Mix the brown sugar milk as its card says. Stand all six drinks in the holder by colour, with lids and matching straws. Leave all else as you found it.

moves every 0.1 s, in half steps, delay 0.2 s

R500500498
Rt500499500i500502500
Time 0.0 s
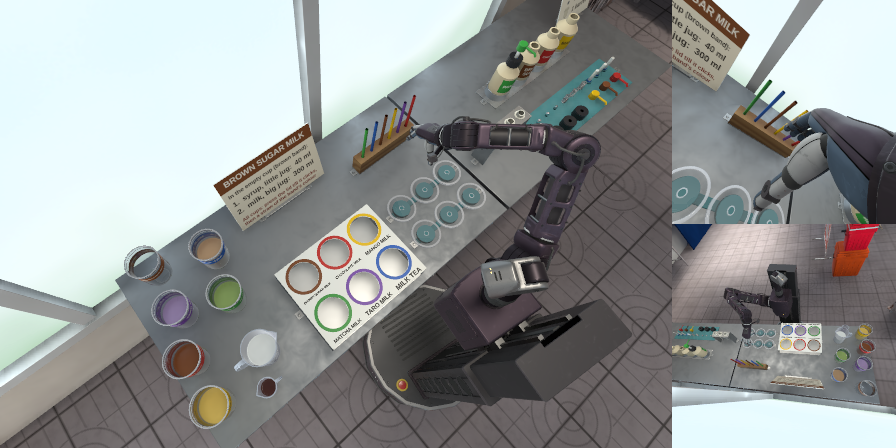C568 R565737403500600500447500585081t513490603i518589604m503590605r489590602l476588586e645696377

Rt500493497i500508496m500505498r500502499
Rt498486492i500515491m500512493r500508496l500504497
Rt499483489i500518488m500516490r500515490l499508494
Rt498486489i500516489m500516489r500516489l498515487
Ri500512490m500511491l498516485
Rt499496496i500508492r500508494
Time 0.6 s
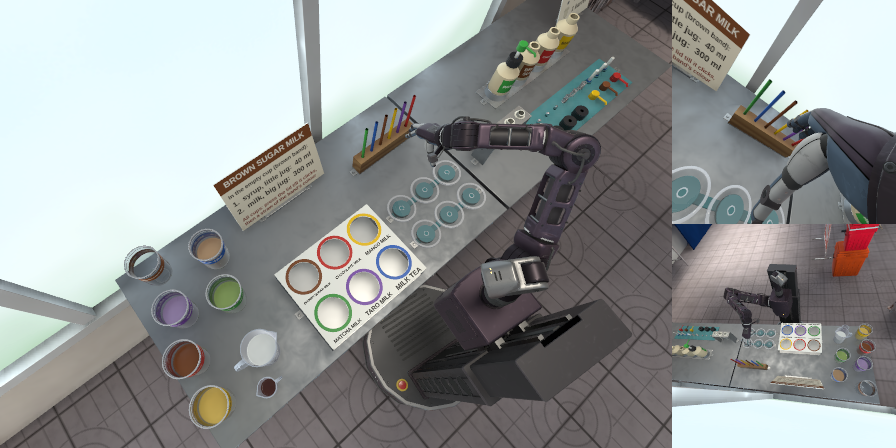C568 R565737403500600500447500585081t511477597i518600599m503600600r489597598l477590584e645696377

Rt501498498i500506494l499505494
Rt502499499i500504495
R498498498i500503496r500501499
R498494498i501503496
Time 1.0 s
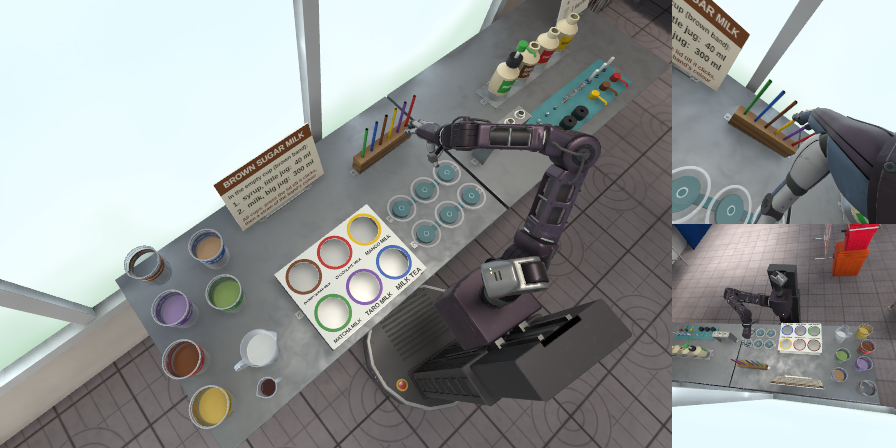C568 R565737403500600500447500585081t511469589i517610592m503611591r489610589l474605570e645696377

R498486498i501502496e500486500
R500476498e500474500
R499466496e502464500
R499460496i500499500e500462500
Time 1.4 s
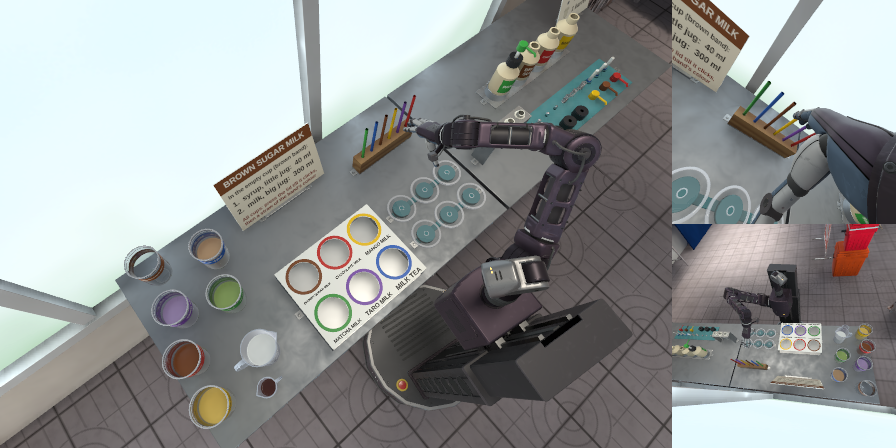C568 R565735403500600500447500585081t512469589i518611591m503611591r489611588l474605569e645695377

R498450498e500458500
R498446498e500456500
R500448498e500454500
R500450498e502454500
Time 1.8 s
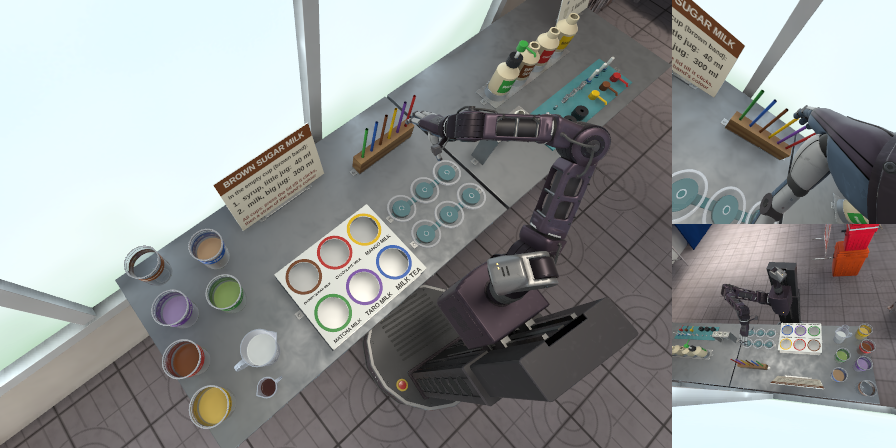C568 R565726403500600500447500585081t512469589i518611590m503611591r489611588l474605569e645687377

R500454498e500456500
R498458498e500456500
R498458498e500456500
R500456498e500456500
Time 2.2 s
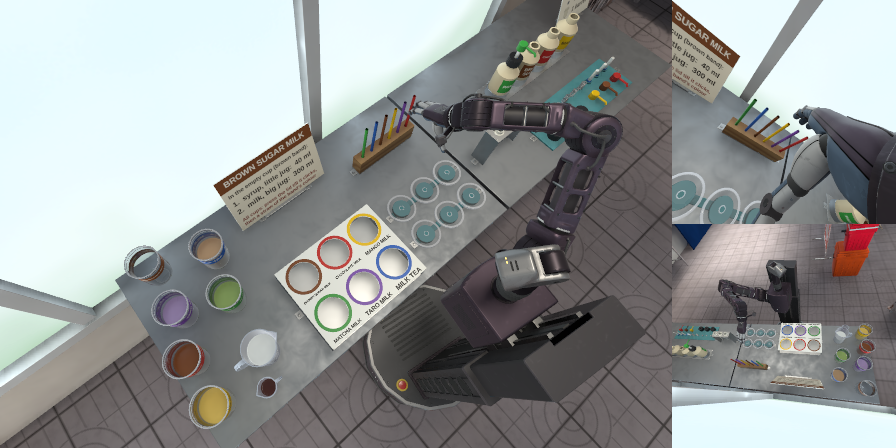C568 R565716403500600500447500585081t512469589i518610590m503611591r489611588l474605569e645678377

R500454498e502456500
R500454498e500456500
R498456498e500456500
R498458498e500456500
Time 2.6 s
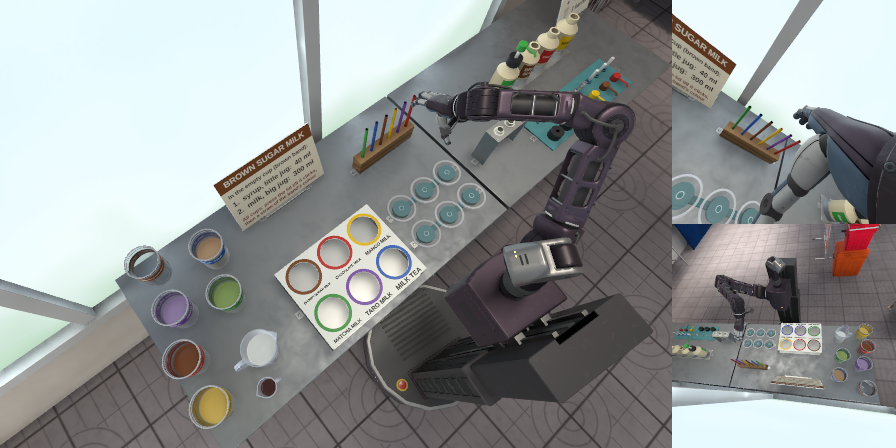C568 R565708403500600500447500585081t512469589i518610590m503611591r489611588l474605569e645669377

R498454498e500456500
R499454496e502456502
R499454496e502456502
R500454498e500454500
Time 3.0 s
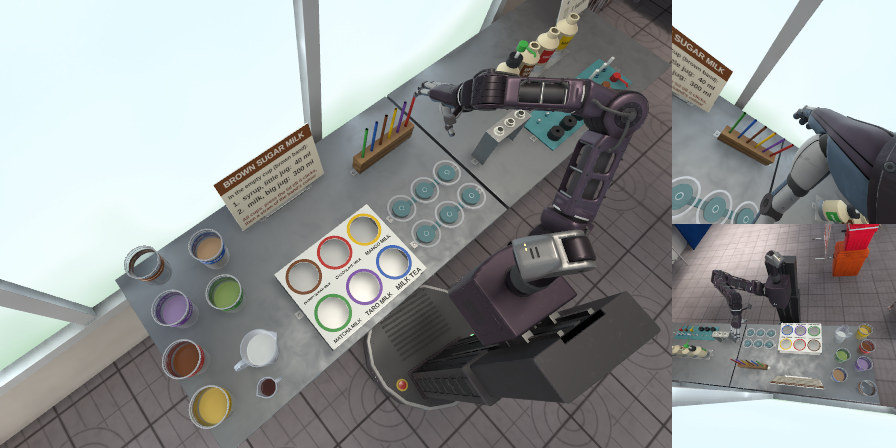C568 R565699403500600500447500585081t512469589i518610590m503611591r489611588l474605569e645660377

R498456498e500456500
R498456498e500456500
R498456498e500456500
R500456498e502456500
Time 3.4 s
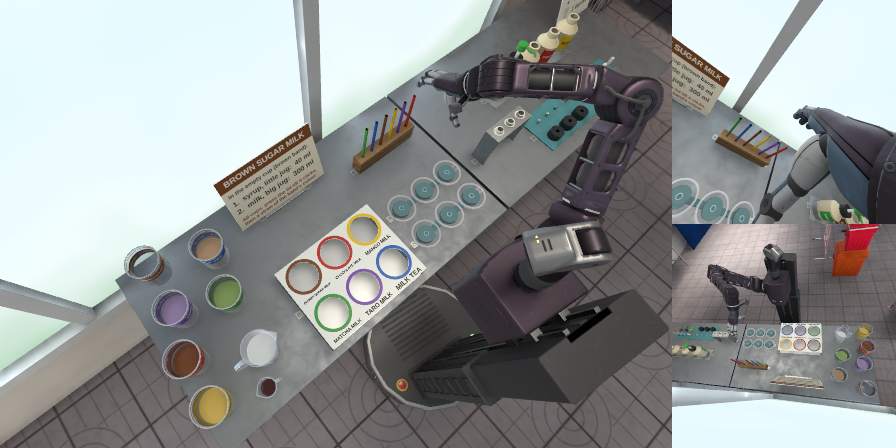C568 R565690403500600500447500585081t512469589i518610590m503611591r489611588l474605569e645651377

R499456496e502458500
R499456496e502458500
R498458498e500458502
R498456498e500456502
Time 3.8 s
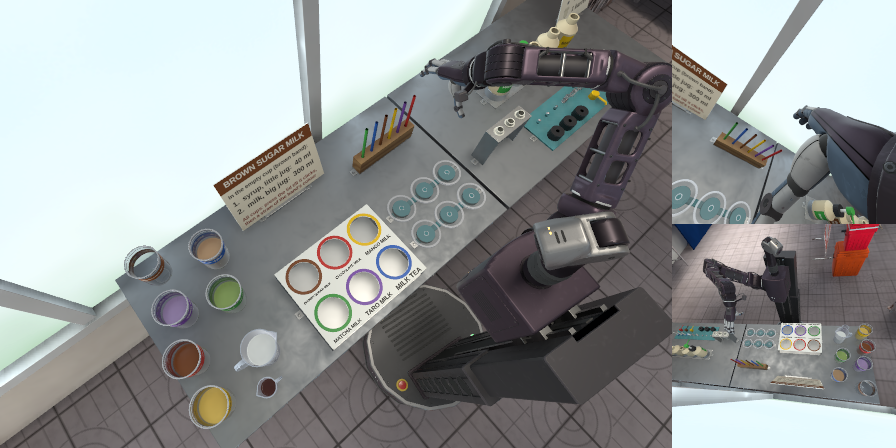C568 R565681403500600500447500585081t512469589i518610590m503611591r489611588l474605569e645642377

R498456498e500454502
R500460498e502454502
R500468498e502460502
R499476496e502472502
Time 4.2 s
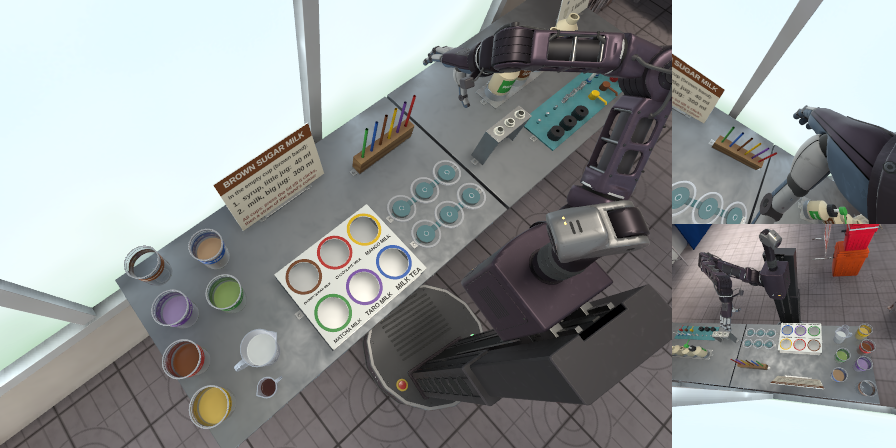C568 R565672403500600500447500585081t512469589i518610590m503611591r489611588l474605569e645633377

R497486496e500484500
hold
hold
hold
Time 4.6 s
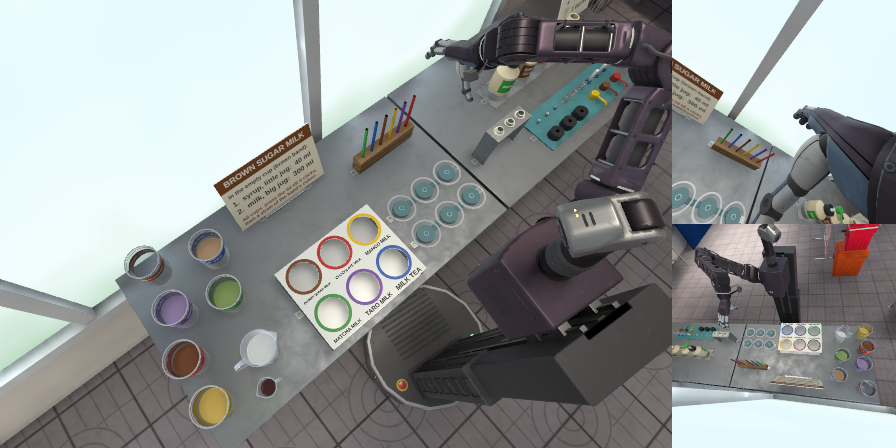C568 R565668403500600500447500585081t512469589i518610590m503611591r489611588l474605569e645627377

B500501500
B499504499
B497508498
B494513497
B492518497
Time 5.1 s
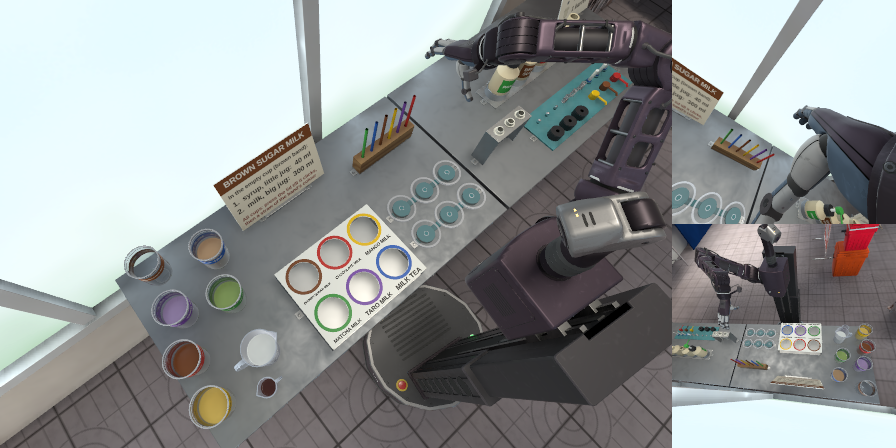C568 R565668403500600500447500585081t512469589i518610590m503611591r489611588l474605569e645627377

B490523496
B489527495
B488532493
B486537493
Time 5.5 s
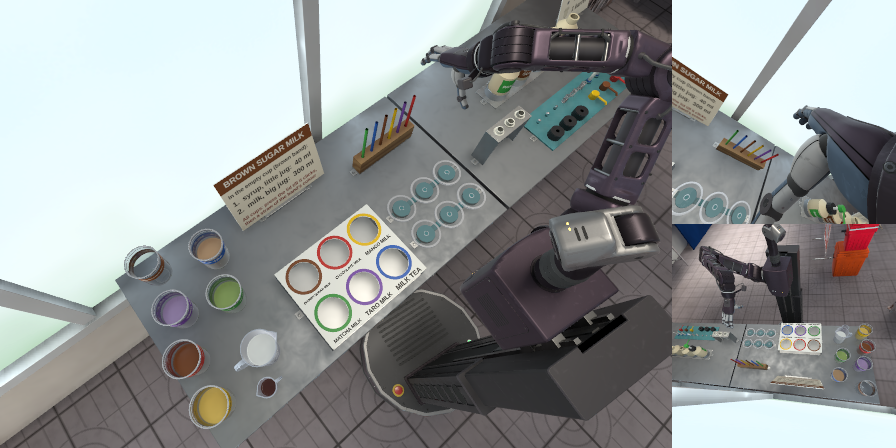C568 R561668397500600500448500585081t512469589i518610590m503611591r489611588l474605569e641627370

B484540492
B482544492
B481548490
B480551490
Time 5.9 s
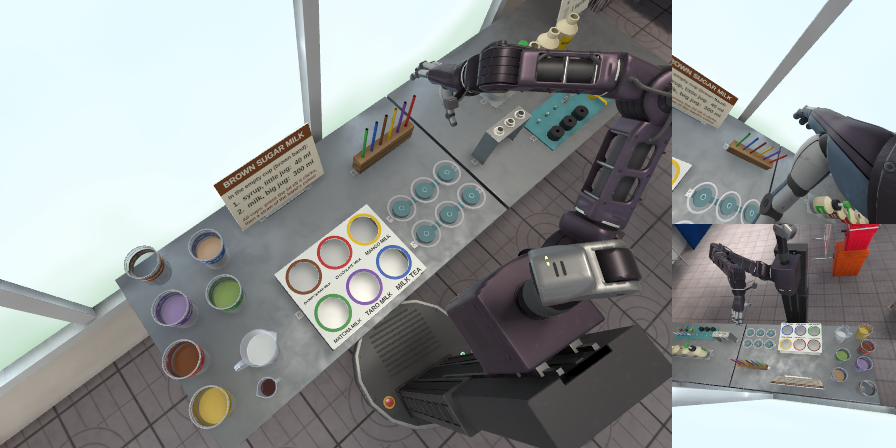C568 R554668386500600500450500586081t512469589i518610590m503611591r489611588l474605569e633627357

B479555489
B477558489
B476561488
B475564487
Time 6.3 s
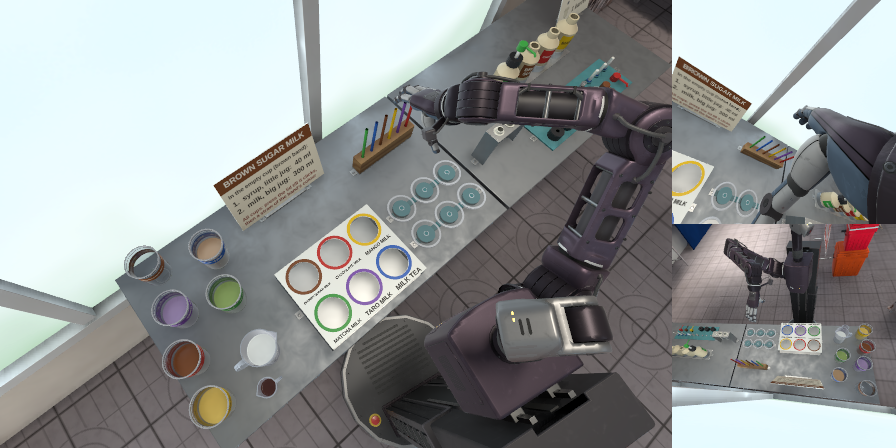C568 R543668369500600500452500588081t512469589i518610590m503611591r489611588l474605569e622627338

B475566487
B473568487
B473569487
B473570486
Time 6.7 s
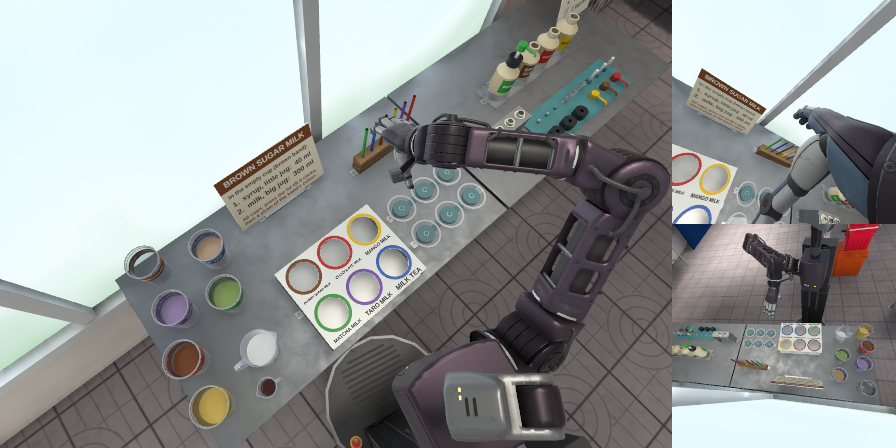C568 R529668348500600500455500590081t512469589i518610590m503611591r489611588l474605569e607627314

B472571485
B471572485
B471573486
B472573486
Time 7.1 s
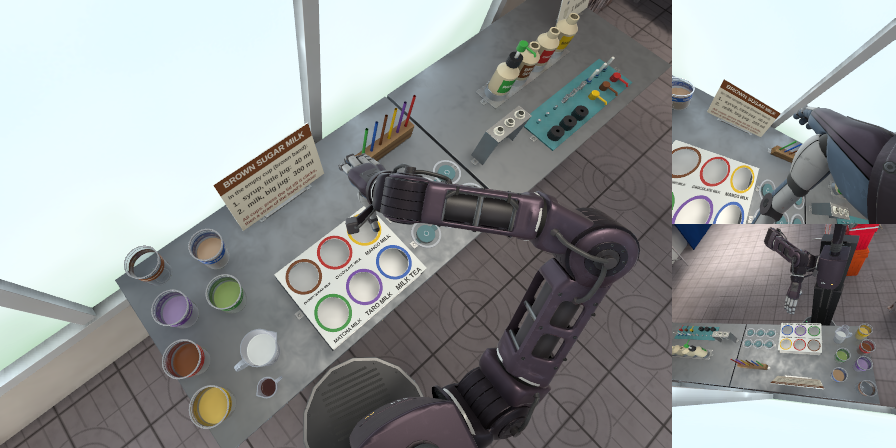C568 R513668326500600500459500591081t512469589i518610590m503611591r489611588l474605569e589627289

B472573486
B472572486
B472571486
B473569486
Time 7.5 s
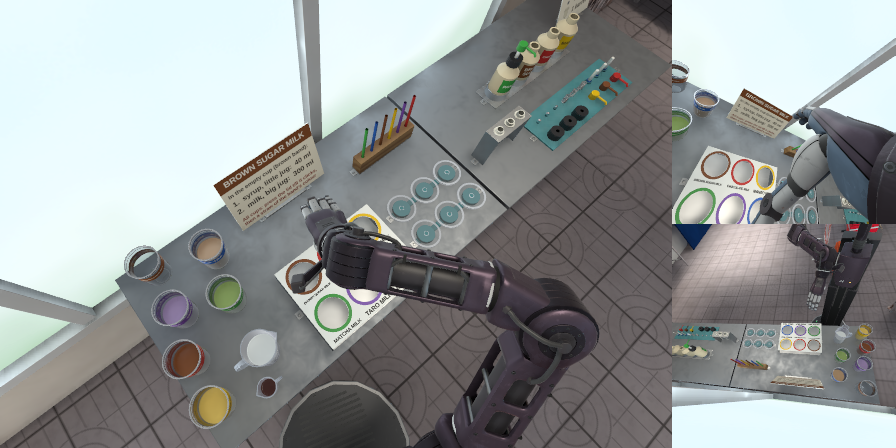C568 R495668304500600500463500593081t512469589i518610590m503611591r489611588l474605569e569627264

B474568487
B474567487
B475564487
B475562488
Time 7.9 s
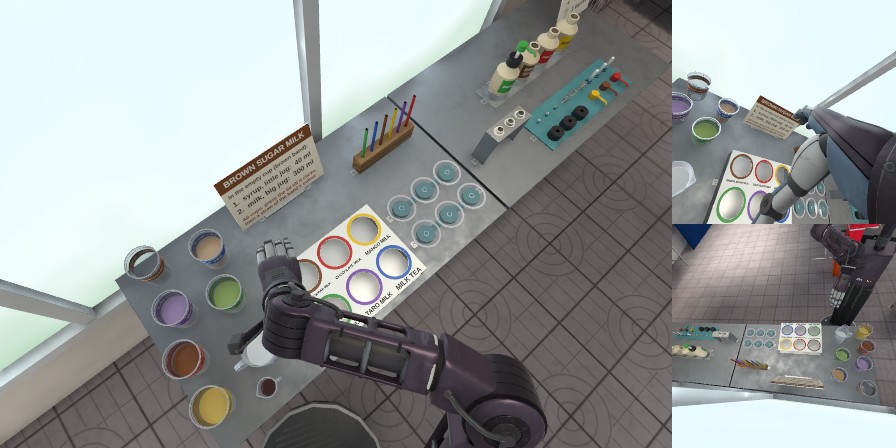C568 R477668283500600500467500594081t512469589i518610590m503611591r489611588l474605569e550627240

B477559488
B478556489
B479553489
B480550491
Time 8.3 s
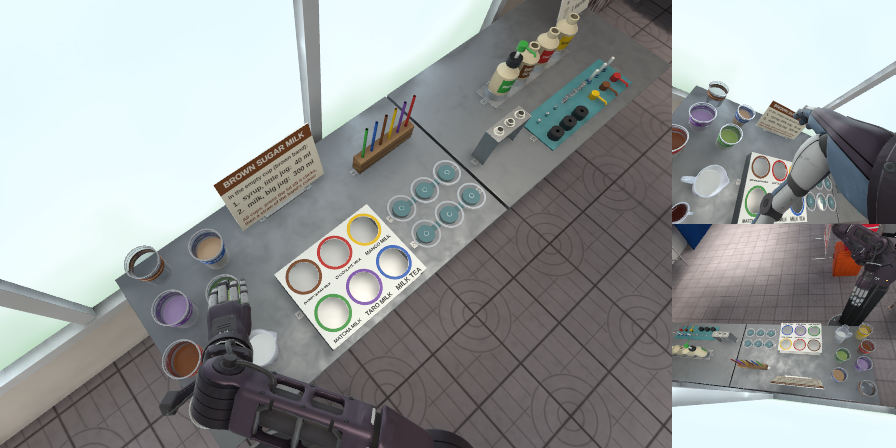C568 R460668265500600500470500595081t512469589i518610590m503611591r489611588l474605569e531627220

B482546491
B483542492
B485538492
B487534493
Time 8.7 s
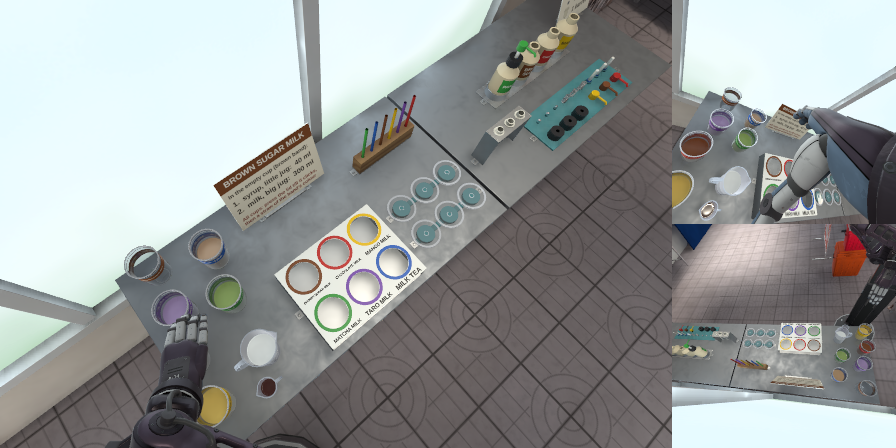C568 R445668251500600500473500596081t512469589i518610590m503611591r489611588l474605569e515627204

B489530494
B490525495
B491520496
B493515497
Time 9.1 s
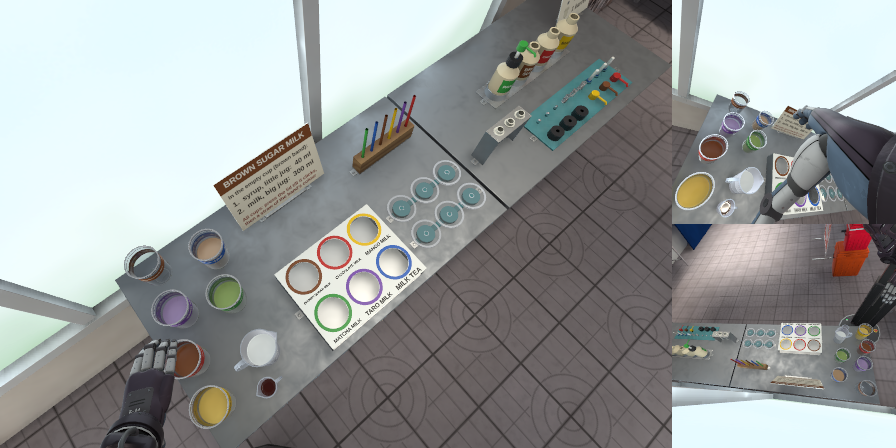C568 R435668242500600500475500597081t512469589i518610590m503611591r489611588l474605569e504627193

B496511498
B498506499
B501504499
B508507499
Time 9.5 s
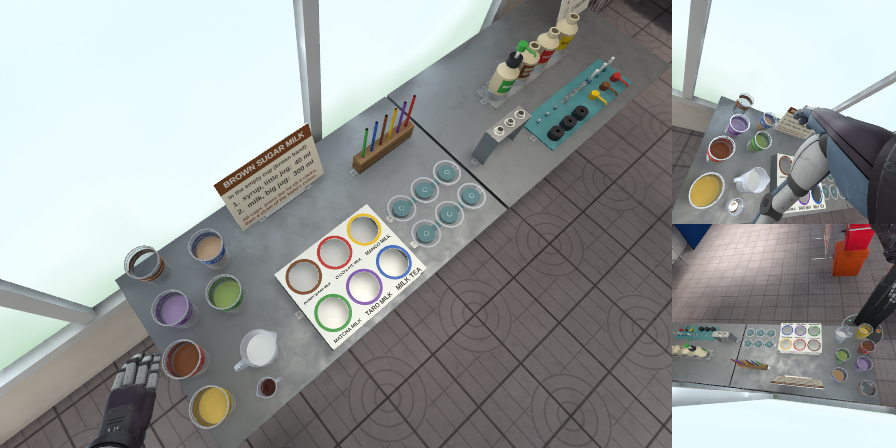C568 R431668237500600500476500597081t512469589i518610590m503611591r489611588l474605569e499627188

B518515497
B528524496
B536531494
B543537493
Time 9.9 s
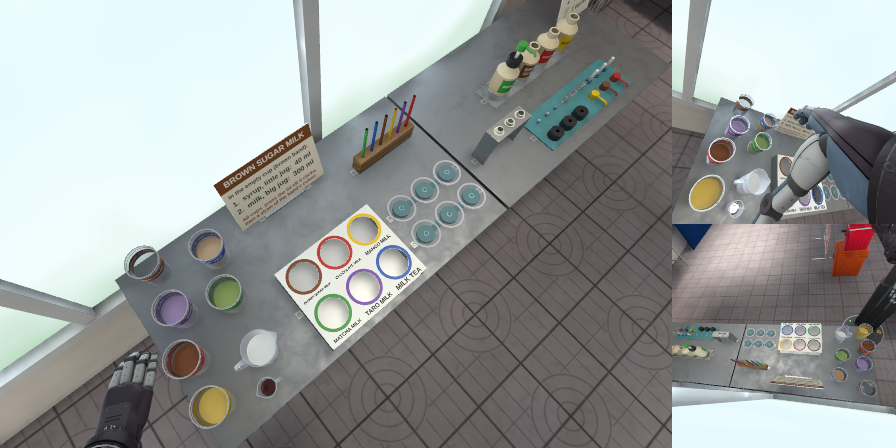C568 R429668239499600500476500597081t512469589i518610590m503611591r489611588l474605569e495627190

B547541493
B550543492
B550543492
B548541492
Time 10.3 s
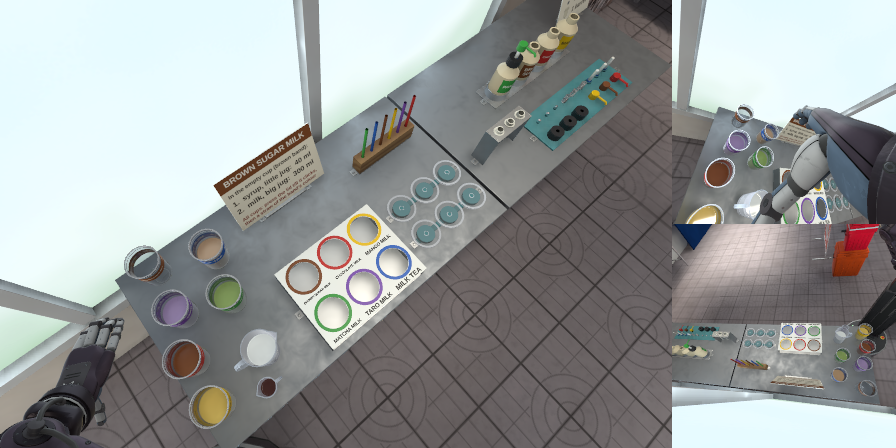C568 R411668253500600500478500598081t512469589i518610590m503611591r489611588l474605569e478627202

B544537493
B538532494
B530526496
B520518497
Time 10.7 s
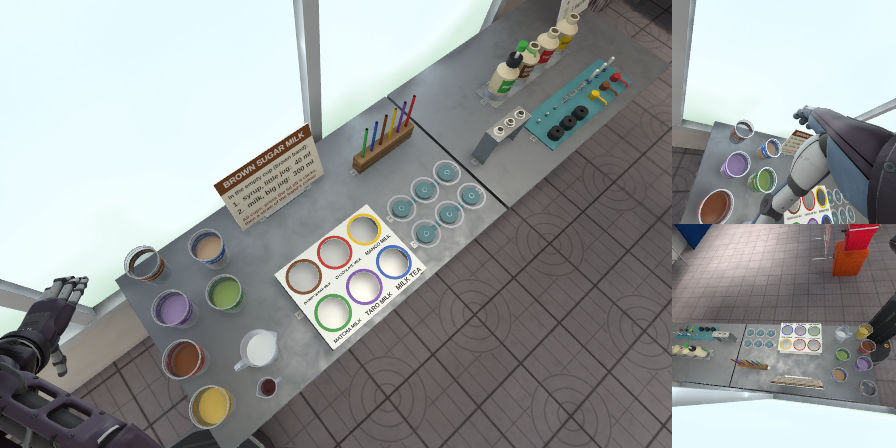C568 R392668270500600500480500598081t512469589i518610590m503611591r489611588l474605569e459627216

B511510498
hold
hold
hold
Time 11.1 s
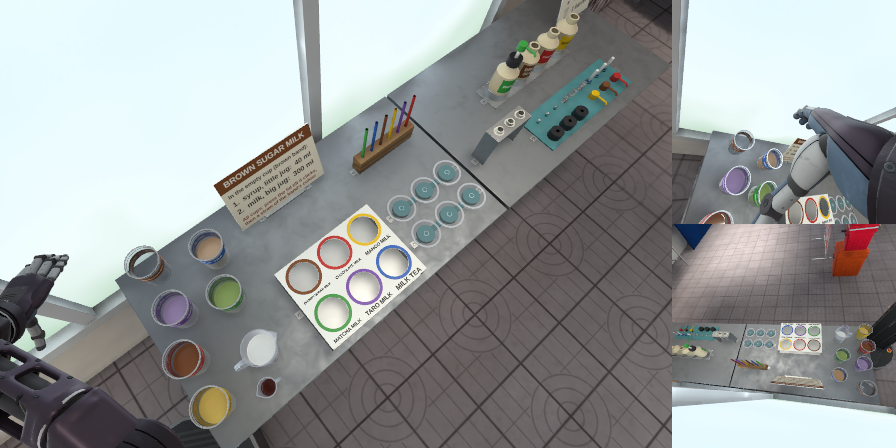C568 R383668277500600500481500598081t512469589i518610590m503611591r489611588l474605569e450627223

hold
hold
hold
hold
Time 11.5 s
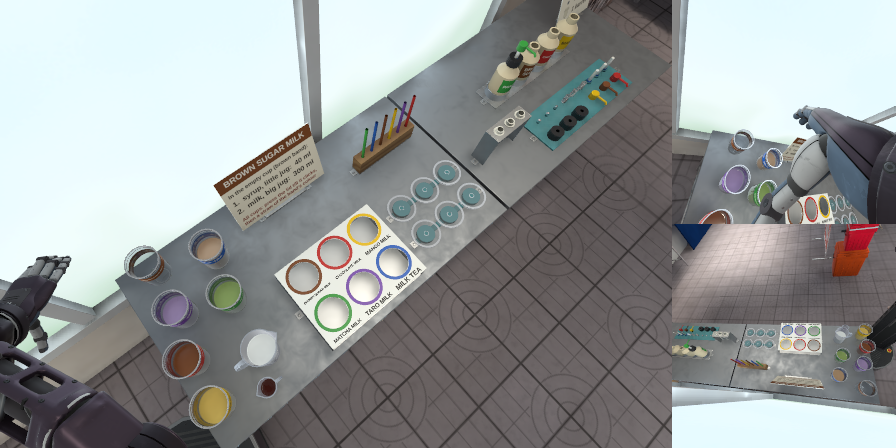C568 R385668277500600500481500598081t512469589i518610590m503611591r489611588l474605569e450627223

hold
R490532522t500503503i500491506m500493506r500492506l502494507
R478566548t500511509i500487510m500488510r500488509l502490511
R473588568t500511509m500488509r500488509
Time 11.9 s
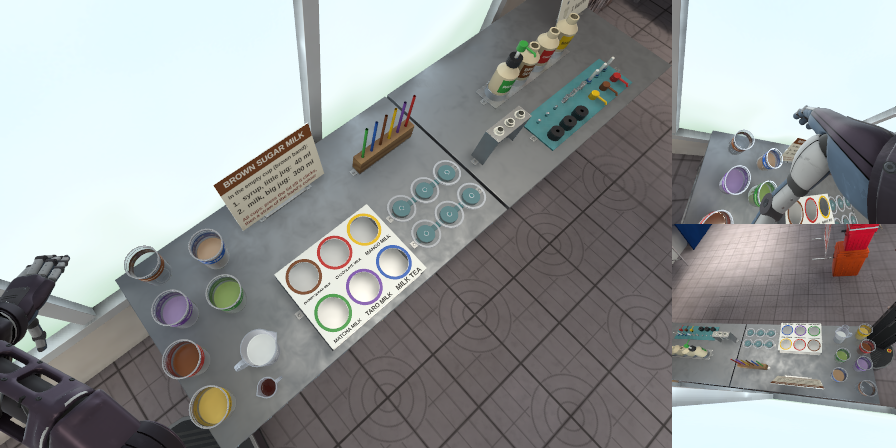C568 R384668277500600500481500598081t512469589i518610590m503611591r489611588l474605569e450627223

R473588568t500509507i500495504m500494504r500495504l501496504e464532549
R475588565t501502502i500498501m500499500r500497502l500498502
R476586561t500501499i500495501m500498500
R476584561t500498498i500499500m500498501
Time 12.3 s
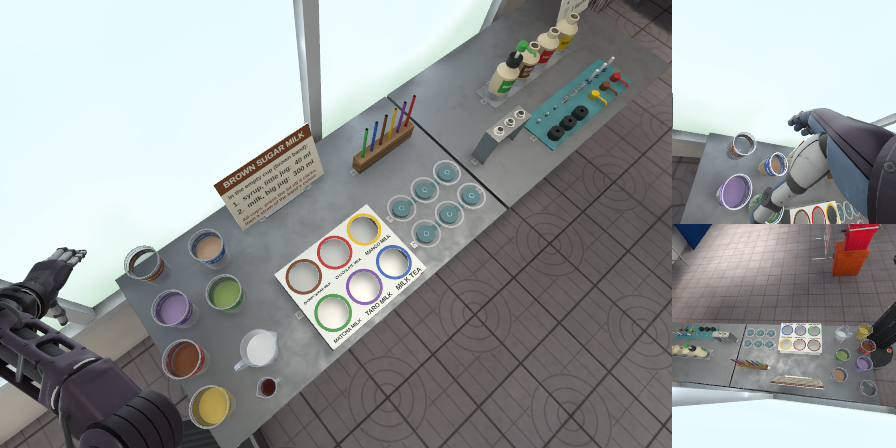C568 R380683288500600499481501598081t512479598i518598599m503599600r489599597l476596580e444632232

R476584563t500501500e466564553
R474586563t500505502i500499501m500499500
R476586563t500500501i500501500m500500501
R476588559502502500500t500503501i500499500m500499500
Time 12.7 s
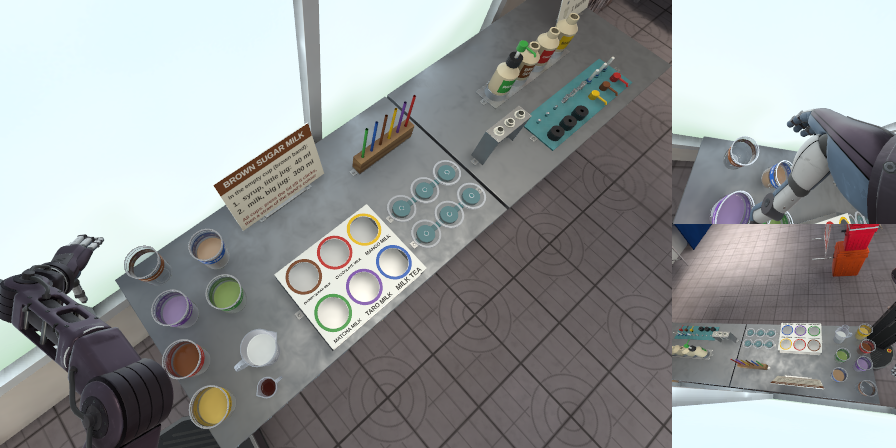C568 R375700301500600499481501598081t513480598i518596600m503598600r489598598l476595580e436642243

R477590553t500499499i500501499m500501500
R480594546
R485598541t500499500m500501500
R488602535t500499500i500501500
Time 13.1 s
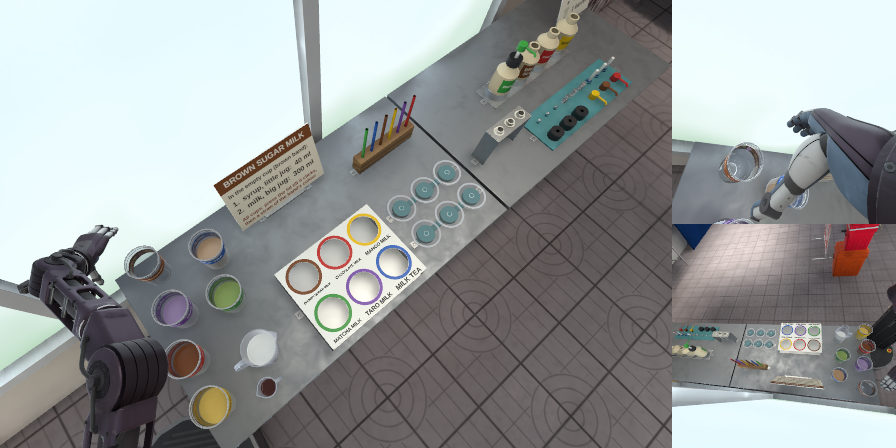C568 R371719314500600499482501598081t513483599i518596600m503597601r489598598l476595580e427656251

R488604526
R491604516
R495600507
R498566502
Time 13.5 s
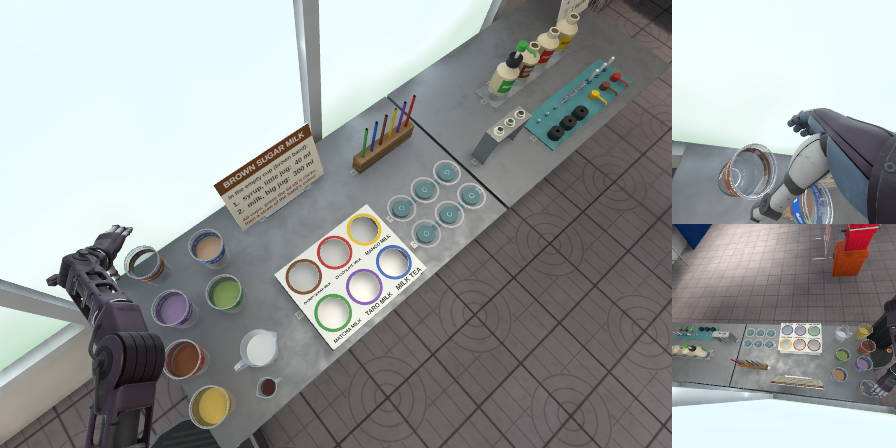C568 R368739321500600499482501598081t513482599i518597599m503598601r489598598l476595580e420672255

hold
R498500498
hold
hold
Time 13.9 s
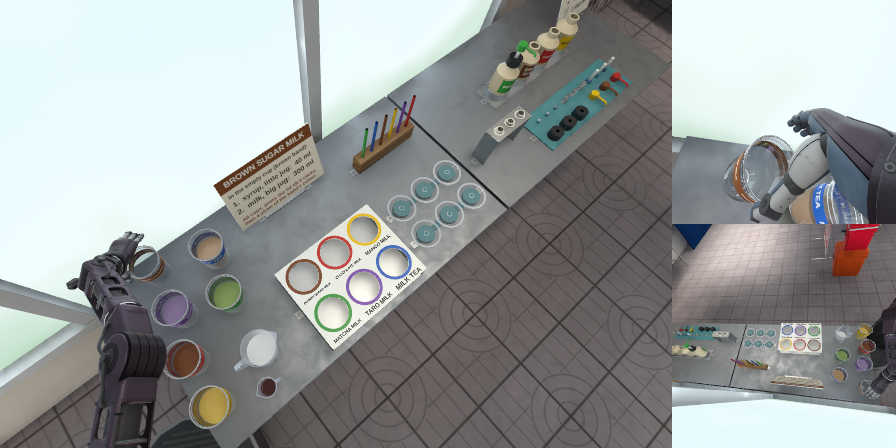C568 R368753323500600500482500598081t513481599i518597599m503598601r489598598l476595580e416682255

hold
hold
R497496496
hold
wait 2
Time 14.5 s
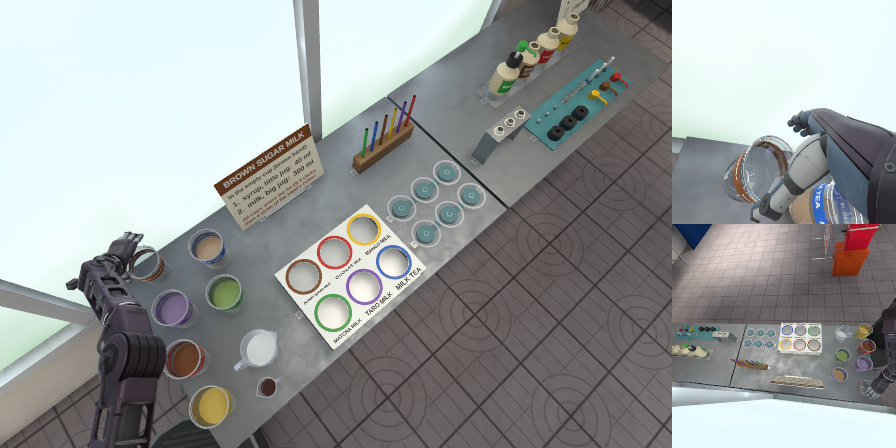C568 R368753322500600500482500598081t513481599i518597599m503598601r489598598l476595580e416682255

R504526499
R508552501e501544496
R508558501e497552496
R502542500
R498522498
